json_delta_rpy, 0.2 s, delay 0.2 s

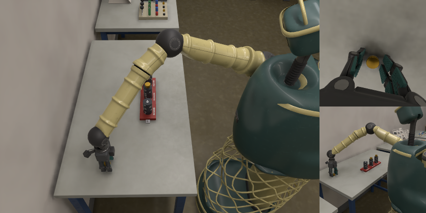R 800 209 20, -1 1 -100, 10 -100 -1, 50. Base. Camera 509 769 1153, 5 -64 -77, -100 -8 1

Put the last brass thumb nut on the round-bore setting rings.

{"arm": {"position": {"x": 0.1, "y": -0.1, "z": -0.3}, "grip": 0.09}}
